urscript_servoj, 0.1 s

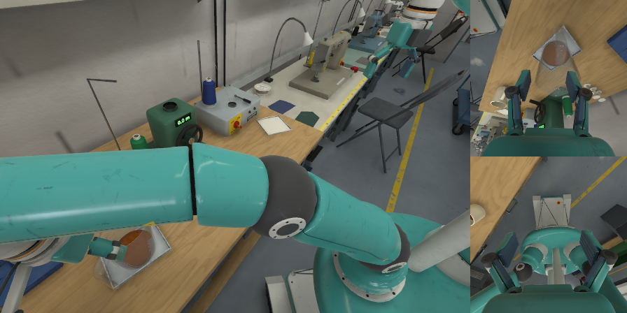R joints -44 40 41 -16 112 40, 436 35 351, 0 0 -100, 0 -100 0, 96. L joints 95 24 43 15 97 75, 78 726 206, 23 -5 -97, 20 98 -1, 58. Torso joints 550. Camera -94 527 589, 71 -11 -70, -11 -99 4
servoj([-0.7623, 0.7061, 0.7127, -0.2707, 1.9565, 0.6901]) # right
rq_move(0) # right
servoj([1.6544, 0.4209, 0.7550, 0.2554, 1.6860, 1.3114]) # left
rq_move(101) # left
set_torso([0.550])

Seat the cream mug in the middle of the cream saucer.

servoj([-0.7625, 0.7071, 0.7113, -0.2708, 1.9571, 0.6903]) # right
servoj([1.5723, 0.2797, 1.0251, 0.1898, 1.5527, 1.2772]) # left
rq_move(94) # left
